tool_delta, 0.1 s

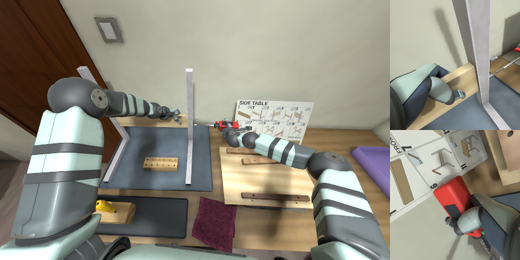R 176 529 528, -10 -13 99, 3 99 13, 7, tips 16 28 100, 18 51 102, 3 44 101, -10 52 101. L -73 514 514, 47 88 -2, -5 0 -100, 9, tips 9 -21 104, 17 -43 104, 4 -43 105, -11 -43 103. Base. Head 6 48. Camera 698, 1 76 65, 100 -1 0

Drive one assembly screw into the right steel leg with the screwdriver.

R500499500500500500493t504534481i499477490m501493497r500496499 L500500499500500500491t506451469i498526482m500519487r501508496 B500500500
